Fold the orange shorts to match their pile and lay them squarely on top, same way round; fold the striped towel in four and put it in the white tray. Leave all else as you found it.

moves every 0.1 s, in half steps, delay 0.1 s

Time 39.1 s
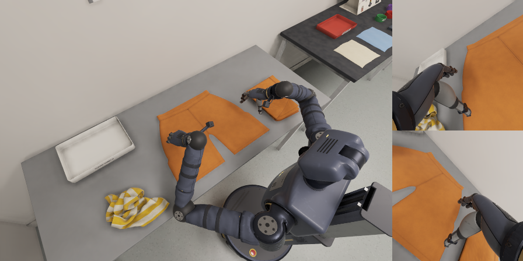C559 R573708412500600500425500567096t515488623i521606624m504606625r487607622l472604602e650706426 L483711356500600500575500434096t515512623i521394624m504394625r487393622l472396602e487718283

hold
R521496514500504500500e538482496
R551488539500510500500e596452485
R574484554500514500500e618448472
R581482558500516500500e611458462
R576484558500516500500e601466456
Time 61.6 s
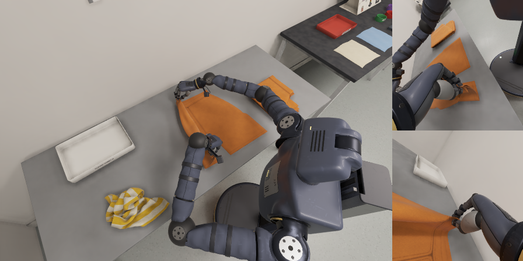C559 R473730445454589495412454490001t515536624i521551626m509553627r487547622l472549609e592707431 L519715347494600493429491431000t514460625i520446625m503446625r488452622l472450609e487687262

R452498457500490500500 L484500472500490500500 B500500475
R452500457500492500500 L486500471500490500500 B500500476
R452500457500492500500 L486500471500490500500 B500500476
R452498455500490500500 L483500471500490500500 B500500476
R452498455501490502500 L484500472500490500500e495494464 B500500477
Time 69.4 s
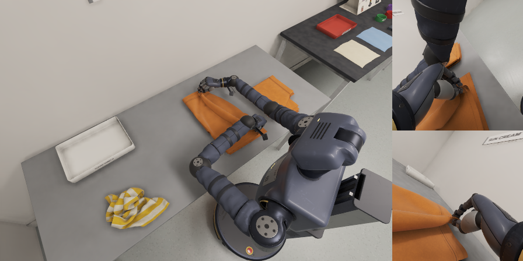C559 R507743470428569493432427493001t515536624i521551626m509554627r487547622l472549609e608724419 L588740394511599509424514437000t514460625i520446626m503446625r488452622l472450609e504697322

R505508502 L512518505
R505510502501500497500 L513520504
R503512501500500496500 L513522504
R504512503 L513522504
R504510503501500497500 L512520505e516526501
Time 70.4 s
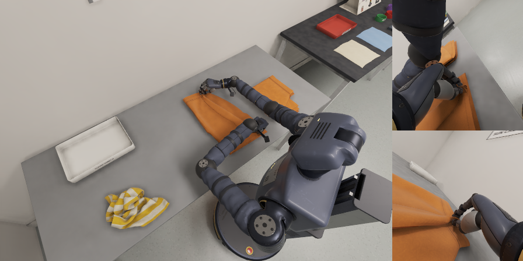C559 R509748471431572493428431493001t515536624i521551626m509554627r487547622l472549609e608723419 L592748396510599509424514437000t514460625i520446626m503446625r488452622l472450609e510706323

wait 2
R503498501t505537481i498477489m496486492 L503500501t507460478m502511495
R504498503t504527488i499486493m495491494r500506500l499505501 Lt505472486i500513494m501505497r499495500l499495501
R504498504t501505497i500504499m495504497r500513500l499514501 L505500502t502496496i501497498m500493499r499487500l499487501
R504496504t501489501i499518500m497513499r499520500l500520500 L506500504t501515499i501485500m500488499r500484500l500481500
R506496504t501486501i498518500m499513499r500514500 L506500504t501518500i500485500m500486500r500482500
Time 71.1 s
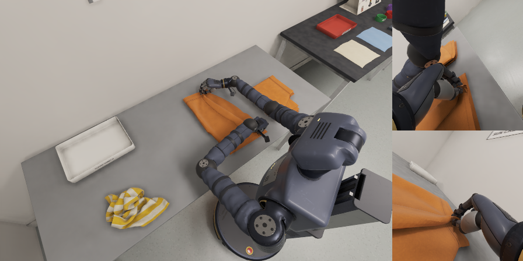C559 R510747472431572493428431493004t514537623i522554626m505557626r487556622l471558610e608723419 L593748397511599509424514437003t514460623i521443625m504442625r487444622l471441610e511706323

R508496503t501485501i499516499m499513499r501509499l501507499 L505498502499500498500t501519501i500487501m500489501r501489500l501493499
R509496504500502500500t500494500i500506499m499506499r501505500l501505499 L504498503t500507501i500496500m500495501l501495499
R507494505t500499500i500501500m500502500 L504500504t500501500m500499500
R507496505 L506500504i500501500m500501500
R507496505i500499500 L506498504i500501500
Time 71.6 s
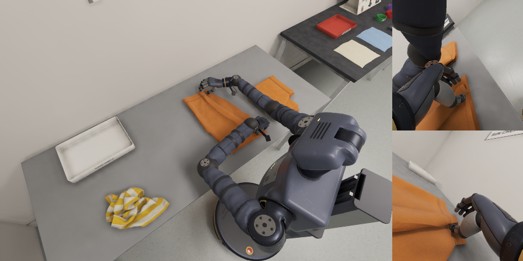C559 R512746473431572494428431493033t515523624i521571625m504571625r488570622l472572609e610723419 L595748398511599509424514437033t515477624i521429625m504429625r488430622l472428609e513706324

R506496504i500499500 L504498504
R506496504 L504500503
R504498503 L504500503
R504498503
hold
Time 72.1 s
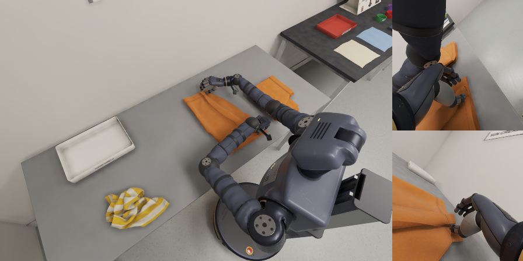C559 R513746474431572494428431493032t515523624i521570625m504570625r488570622l472573609e610722420 L596748399511599509424514437032t515477624i521430625m504430625r488430622l472427609e514706325

hold
hold
R505484502499500498500t500492500i500509500m500508500r500509500l500509500 L500474500498498501500t500509500i500491500m500491500r500491500l500491500
R513470504500500496500t500483500i500517500m500517500r500513500l500517500 L498452501498496501500t500515500i500485500m500484500r500487500l500485500
R518466504500498496500t500476500i500523500m500520501r500521500l501518499 L497450499501492502500r500487500l500487500
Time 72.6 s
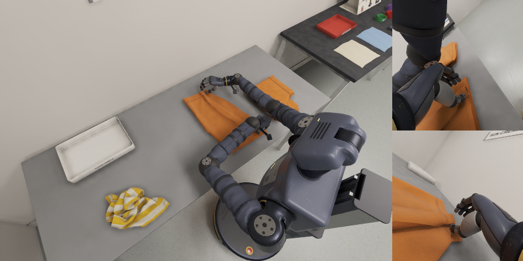C559 R514743475432573494428431494041t515519625i521575625m504575625r488575622l472578609e612721421 L596744399511599508424514436041t515481624i521425626m504425625r488425622l472422609e513703326

R518470500500498496500i500517500m500517500r500517500l501512498 L493462499501488502500i500493500r500492500
R517472494501498493500r500512499l500506498 L484472499498484501500m500498500
R517476489503496487500l499504498 L475478499498480501500
R522478487504494485500 L465482497498476501500
R525478483502494486500e537476515 L456482497498476501500
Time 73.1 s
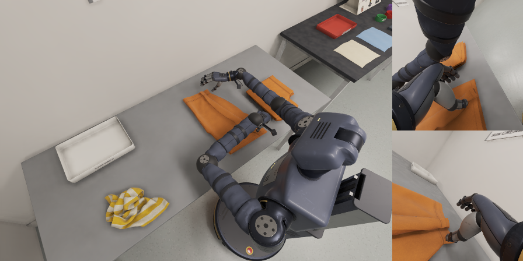C559 R520736474438578493422438490082t515498624i521596626m504595625r488596621l473594607e620717424 L591735399508599509434512426062t515492624i521415626m504414625r488414622l472412609e509699325

R529480478501494484500 L446482496496474502500
R532480475503492483500 L436484494496472502500e461468481
R533482472503492483500 L428488494496472502500e452454475
R534484469503492483500 L423490494496472502500e456468471
R533488468503492483500 L421490495498470501500e464486469
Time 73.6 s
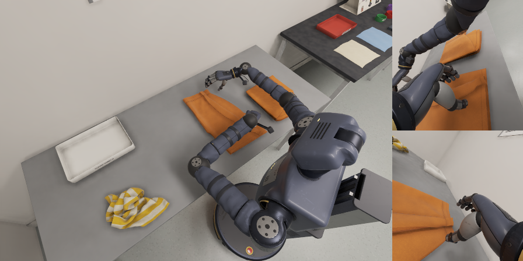C559 R529731467451587491414451484083t515498624i521596626m504595625r488596621l473593608e631711426 L574731397505600508456509411062t515492624i521415626m504414625r488414622l472412609e499692319

R534490469502492481500 L421492495498470501500
R532494470504492480500 L425494498496470502500
R529498472504492482500 L431498501495470503500
R526500471504492482500 L440500506496470502500
R525500470506492481500 L445500507498468501500
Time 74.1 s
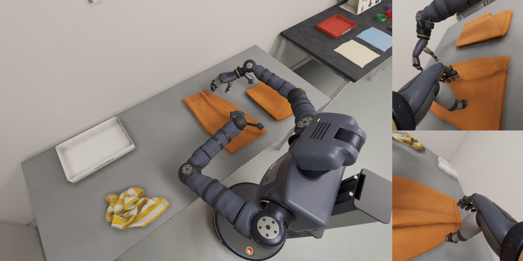C559 R538730459468594492409467476083t515498624i521596626m504595625r488596621l473593608e639705428 L554730397502600506483506402062t515492624i521415626m504414625r488414622l472412609e492691312

R521500467507492483500 L448502508498468501500
R520500465505492484500 L450504507496470500500
R519504466504492482500 L452506506496472500500
R516506465504492482500 L454508507498472501500
R514506466505494484500 L457510508498472501500e501498502
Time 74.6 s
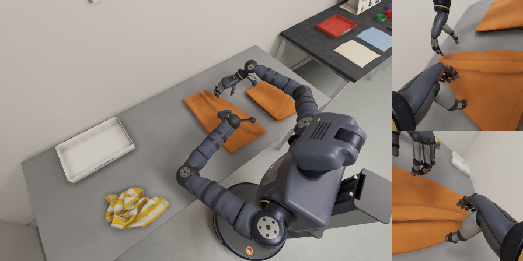C559 R544731450485599496407484468083t515498624i521596626m504595625r488596621l473593608e642700428 L540731399501600504512504401062t515492624i521415626m504414625r488414622l472412609e491691310

R513506464505494484500 L460512509497472499500e502496504
R512508465506494486500 L462512510497472499500
R511510468506492486500 L464512509498474501500
R509512469504494487500 L469512509498476501500
R504510469504494487500 L471514510498478501500
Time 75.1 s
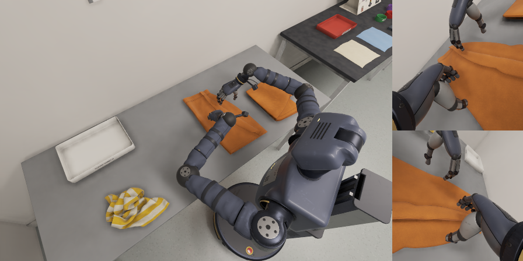C559 R548733441499600501408500461083t515498624i521596626m504595625r488596621l473593608e643698429 L529734402500600502537502407062t515492624i521415626m504414625r488414622l472412609e492692311

R505512470504494487500 L474514511498480501500
R504512473504496489500 L476514510497480499500
R503512476503496492500 L479512508497482499500
R504510480503496492500 L484510508500486500500
R503506487 L491506505
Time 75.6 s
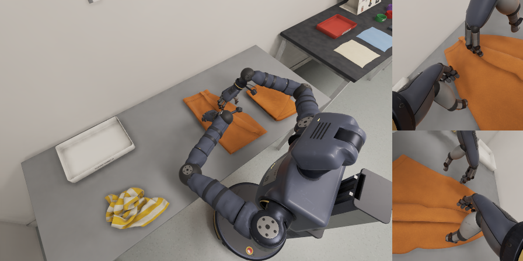C559 R550737434509599505410511458083t515498624i521596626m504595625r488596621l473593608e641699429 L523738404501600499553499415062t515492624i521415626m504414625r488414622l472412609e494693314

L496502500500498500500
L499500498
hold
L500502500
R499508494500496500500 L501508502
R497518490500494500500 L499518503
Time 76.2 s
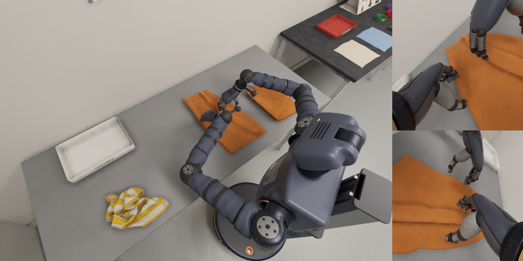C559 R550737433511599505411512457083t515498624i521596626m504595625r488596621l473593608e641700429 L522739405501600500555499417062t515492624i521415626m504414625r488414622l472412609e495694314

R497524486500492500500 L497526504501500502500
R496528484500490500500 L496530504
R496530484500488500500 L496530504
R498530483499488498500 L498528505e505510502
R497526486499490498500 L498526505e504504503
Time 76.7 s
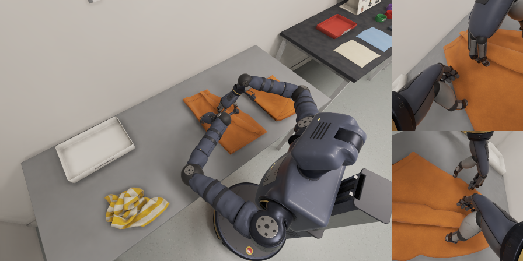C559 R549745429510599506415512449083t515498624i521596626m504595625r488596621l473593608e640703428 L521746406500600500555500416062t515492624i521415626m504414625r488414622l472412609e496698314

R498520487500494500500 L497522504e503506501
R499510494
R499502498500498500500
R500500500
L500500500
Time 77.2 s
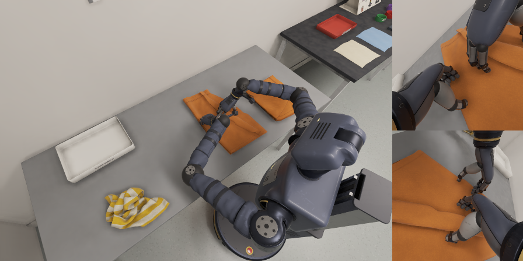C559 R549748427511599506417512445083t515498624i521596626m504595625r488596621l473593608e639705428 L521750407500600500555500416062t515492624i521415626m504414625r488414622l472412609e496698314

hold
L500504500
L500506500
L500506500500502500500
L500506500
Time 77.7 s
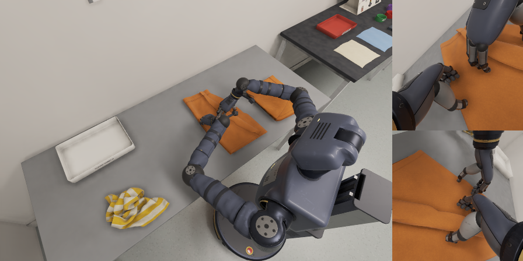C559 R549748427511599506417512445083t515498624i521596626m504595625r488596621l473593608e639705428 L521751407500600500555500416062t515492624i521415626m504415625r488414622l472412609e496699314

L499506498
L501506497
hold
L500506500t500500501r499499499
hold
hold
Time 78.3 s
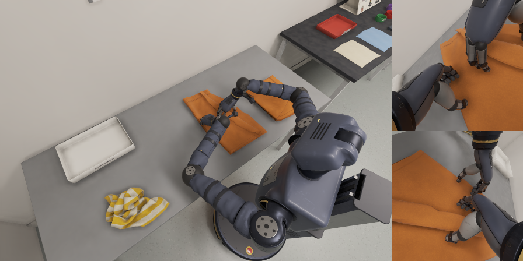C559 R549748427511599506417512445083t515498624i521596626m504595625r488596621l473593608e639705428 L521751407500600501554501416062t515492624i521415626m504415625r487414621l472412609e496699314

L499508498i500499500
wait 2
R504502504 Lt500498500i500502500m500501500r500506501l500506500
R510502511 Lt500493500i500504500m500502500
R514502515501500502500 Lt500491499i500505500m500503500
R514502515 Lr500503500l500501500
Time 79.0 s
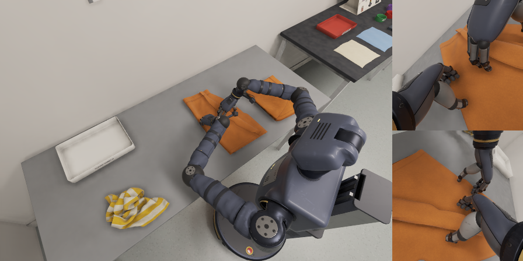C559 R551749429510599507417512445083t515498624i521596626m504596625r488596621l473593608e641703427 L521751407500600500554501416057t515489625i521417626m504416625r487419622l472418609e496699314

R517502516 Lt500495500i500504500m500503500r500504500l500503500
R520502517 Li500504500m500504500r500506500l500505500
R521500519 Lt500499500
R520500521 Lm500503500r500504500l500503500
R522500522 Li500502500r500503500l500502500
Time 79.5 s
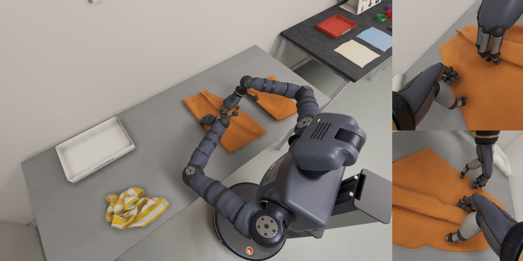C559 R556749433510599507417512445083t515498624i521596626m504596625r488596621l473593608e646700427 L521751407500600501554501416050t515485625i521420626m504420625r487424622l472423609e496699314

R524502521 Ll500502500
R523500524 Lt500499500r500502500
R522500522 Li500502500
R525500523
R525500523 Lr500502500
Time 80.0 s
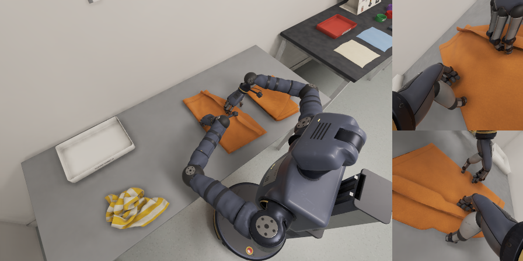C559 R562749439510599507417512445083t515498624i521596626m504596625r488596621l473593608e650696427 L521751407500600501554501416050t515486624i521421626m504421625r487426622l472425609e496699314

R524500521 Lm500502500
R522500522
R522500522 Ll500501500
R522500521
R521500519
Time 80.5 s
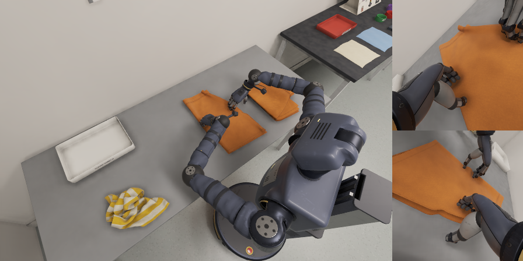C559 R569749445510599507417512445083t515498624i521596626m504596625r488596621l473593608e654692426 L521751407500600501554501416049t515486624i521421626m504422625r487427622l472425609e496699314

R520498517
R517498516
R517498516
R514498515
R512500510
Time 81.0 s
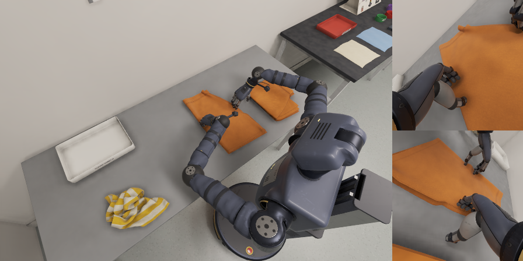C559 R574748450510599507417512445083t515498624i521596626m504596625r488596621l473593608e656689426 L521751407500600501554501416049t515486624i521421626m504422625r487427622l472426609e496699314

R507500505
hold
hold
hold
R491484505497504504500t500508500i500492500m500492500r500494500l500495502
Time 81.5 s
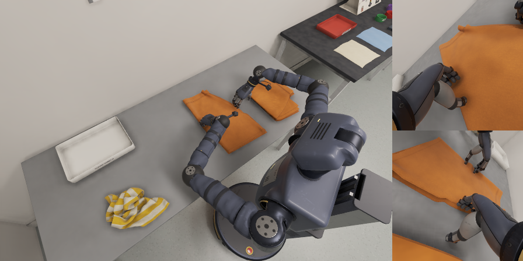C559 R575748451510599507417512445083t515498624i521596626m504596625r488596621l473593608e656689426 L521751407500600501554501416049t515486624i521421626m504422625r487427622l472426609e496699314

R483466511494508510500t500504500i500498500m500499500l500499501
R479458515493510513500t500517501i500492501m500496500r500494500l500499500e496490504
R474462515491510513500t500504500i500496500m500495500r500495500l500498500e493498504
R466470517492512515500i500497500m500495500r500496500e485512505
R454480516495514516500t500498499i500499499m500496500e481526503
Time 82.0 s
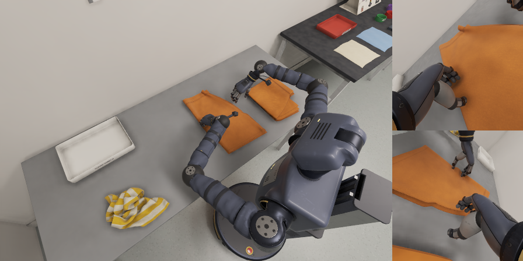C559 R568739454498600499412498452064t515508625i521587626m504588625r488587621l474585610e654689427 L521751407500600501554501416049t515486624i521421626m504422625r487427622l472426609e496699314

R443482515496514518500t500505500i500499500l499503499e473532505
R434484515494514519500t501520498i500491499m500495499e465534506
R422484515494516519500t500499500i500499500m500499500l500500499
R415486514496516518500
R408486513496516520500
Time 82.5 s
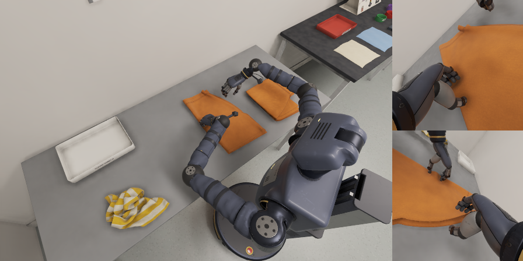C559 R549734458481598496408481466057t515512625i521584625m504585625r488587621l474582611e643699428 L521751407500600501554501416049t515486624i521421626m504422625r487427622l472426609e496699314

R403488511495516521500l498506498
R402490509495518521500
R403492511495518521500
R408494513495516521500 L501506497
R413496515495516521500
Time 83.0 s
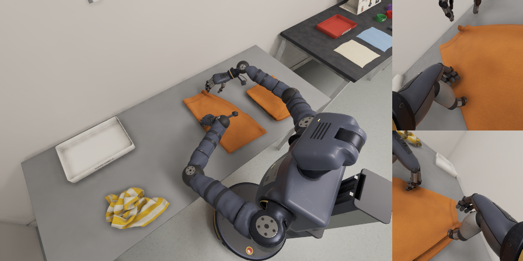C559 R522731461462592494409462482062t515508625i521585626m504585625r488587621l473584611e625708428 L521751407500600501554501416049t515486624i521421626m504422625r487427622l472426609e496699314

R422498515496516520500l500501500e450518494
R432500516496516520500
R444504517496516520500
R453514517497516517500l500502499
R463532516500514513500
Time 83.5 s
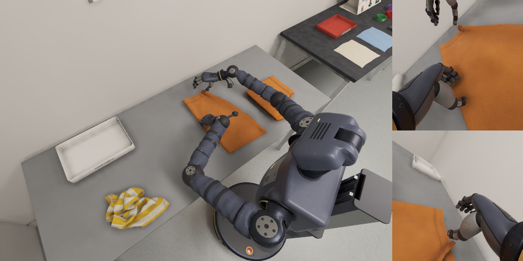C559 R503731466446584497416446497062t515508625i521585626m504585625r488587621l473585610e613714426 L521751407500600501554501416049t515486624i521421626m504422625r487427622l472426609e496699314

R470548515502512513500
R475552513501510511500l500501500
R479544513500510509500l499505498
R487528506
R496510502501502502500
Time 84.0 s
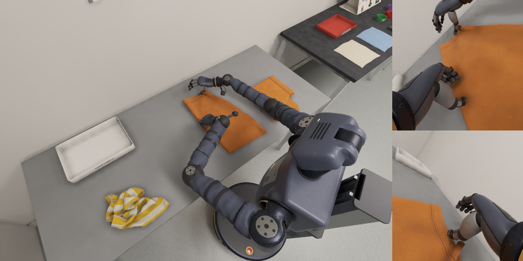C559 R497743469439579502421439504062t515508625i521585626m504585625r488587621l474584610e606721420 L521751407500600501554501416049t515486624i521422626m504422625r487427622l472426609e496699314

Rl499500500
hold
Rl500501500
Rl499506498
R503500501l499506498
R506502504
R511504508l500501500
